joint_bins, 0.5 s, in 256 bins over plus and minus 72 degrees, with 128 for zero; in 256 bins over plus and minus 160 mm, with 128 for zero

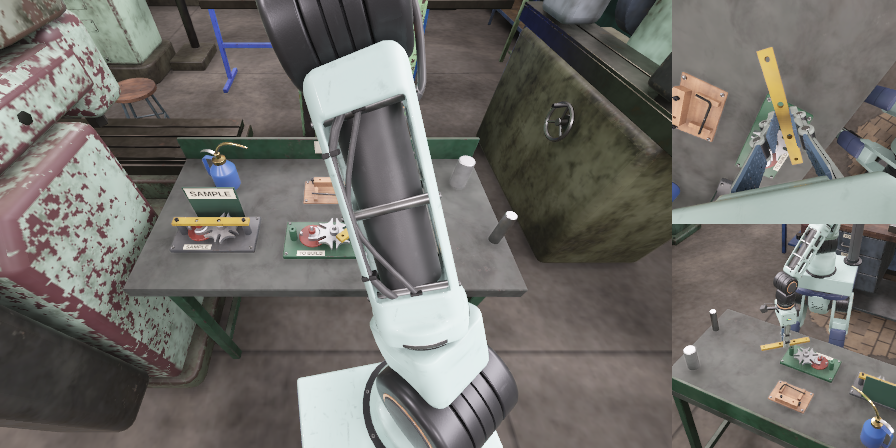R joints -27 33 -41 115 31 44 25, 467 -47 100, 1 0 -100, -85 -53 -1, 21. Torso joints 408. Base. Camera -5 122 678, 61 -11 -78, -17 -98 0

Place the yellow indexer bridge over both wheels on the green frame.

99 134 113 128 140 133 196 19 128 128 128 128
